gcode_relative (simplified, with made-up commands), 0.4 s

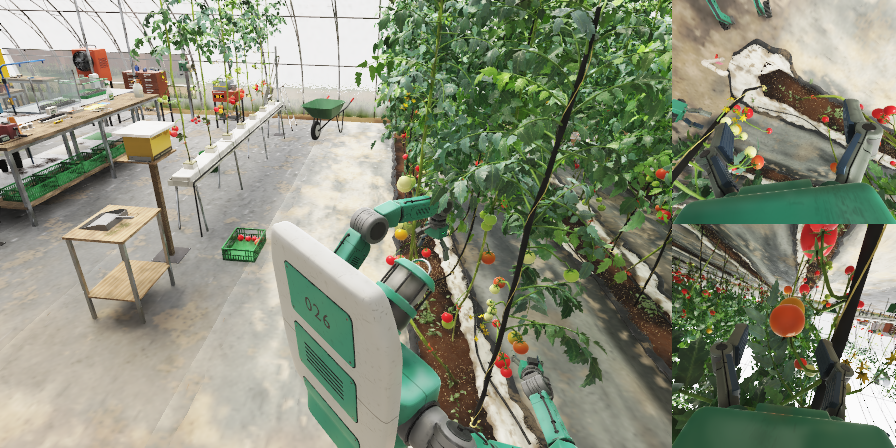R 724 -148 856, 78 57 -26, -59 81 0, 80. L 585 252 1175, 0 0 -100, 0 100 0, 116. Base. Camera -558 -581 2020, 54 70 -47, 79 -61 2

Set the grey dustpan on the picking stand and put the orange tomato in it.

T1 G91 G1 X9.0 Y7.6 Z-3.9
